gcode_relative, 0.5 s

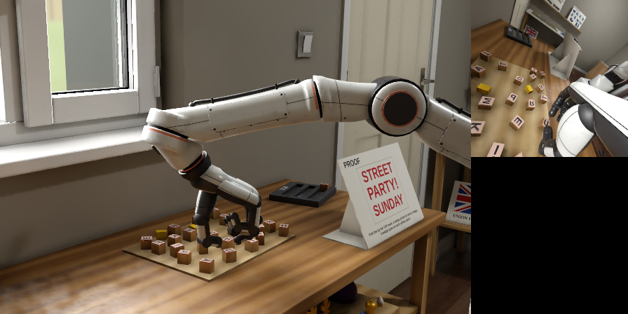R 653 181 789, 0 -1 -100, -64 -77 1, 12, tips 24 43 154, 25 90 157, 9 62 106, -14 57 94, -30 55 84. Base. Camera 179 1162 1218, 42 -88 -21, -90 -43 1

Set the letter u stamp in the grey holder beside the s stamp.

G91 G1 X-1.0 Y-2.0 Z-16.1 A0.4 B-0.6 C1.2 S11.8
